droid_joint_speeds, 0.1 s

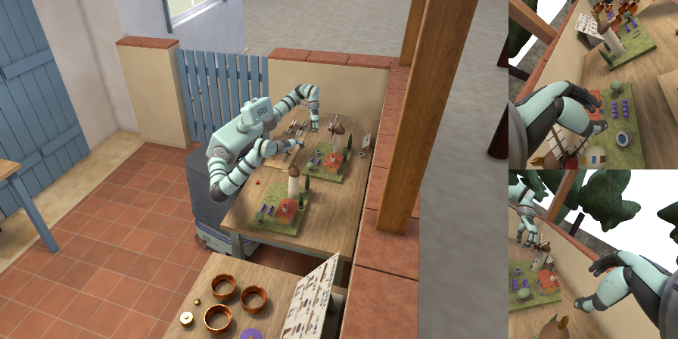R joints 97 76 -21 101 135 -74 32, 561 -137 304, 7 58 -81, 59 63 51, 52, tips 12 7 104, 20 71 106, 6 72 106. L joints 119 103 -55 122 145 -89 36, 473 228 202, 0 0 -100, -70 71 0, 23, tips 13 -21 104, 20 -57 106, 5 -57 105. Torso joints 50. Base. Camera 1211 -1339 1231, -47 64 -60, 82 57 -4

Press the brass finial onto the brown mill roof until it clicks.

[0.15, -0.21, -0.10, 0.12, -0.26, -0.23, -0.44, 0.26, 0.000, -0.031, 0.000, 0.000, 0.022, 0.000, 0.000, 0.022, 0.000, 0.00, 0.00, 0.00, 0.00, 0.00, 0.00, 0.01, 0.70, 0.000, 0.000, 0.000, 0.000, 0.000, 0.000, 0.000, 0.000, 0.000, 0.000, 0.000, 0.000, 0.00]
